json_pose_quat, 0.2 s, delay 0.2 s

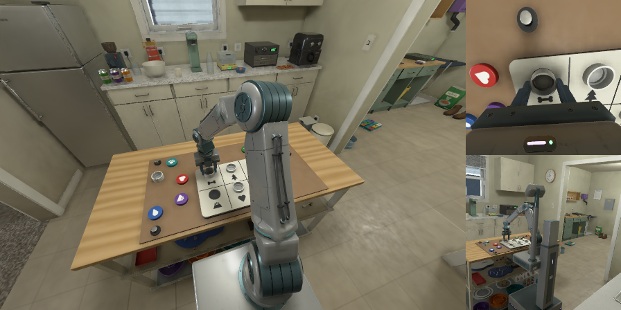R 524 83 55, -1 0 -100, -2 -100 0, 52. Base. Camera 2 125 651, 69 -22 -69, -30 -95 0
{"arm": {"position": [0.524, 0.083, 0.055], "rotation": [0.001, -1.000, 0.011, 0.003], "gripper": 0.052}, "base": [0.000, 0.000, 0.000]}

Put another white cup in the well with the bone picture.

{"arm": {"position": [0.525, 0.083, 0.046], "gripper": 0.068}}
